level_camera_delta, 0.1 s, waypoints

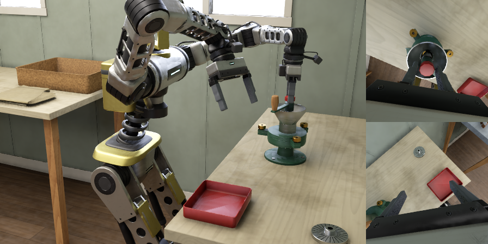R 156 333 1156, 32 86 -39, -78 0 -63, 110. L 374 399 1447, 0 100 0, -14 0 -99, 44. Base. Camera 1425, 0 32 95, 100 0 0

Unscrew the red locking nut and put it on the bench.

R500501501 L500501500500505500478 B500500500
